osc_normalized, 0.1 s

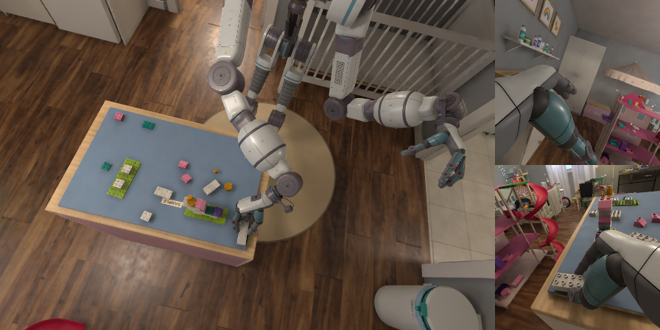R 859 211 36, 62 16 -77, 25 -97 0, 12, tips 21 36 153, 23 83 154, 9 53 83. L 470 638 323, 79 -43 -43, -60 -69 -41, 119, tips 21 13 152, 30 -130 154, 6 -130 154. Base. Camera 1041 196 1022, -40 -8 -91, -43 90 11

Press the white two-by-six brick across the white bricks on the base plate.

[0.001, -0.002, 0.049, 0.000, 0.000, 0.000, 1.00, 0.000, 0.000, 0.000, 0.000, 0.000, 0.000, 0.000, 0.000, -0.008, 0.000, 0.000, 0.000, 0.000, 0.000, 0.000, -1.00, 0.000, 0.000, 0.000, 0.000, 0.000, 0.000, 0.000, 0.000, 0.000, 0.000, 0.000, 0.000]
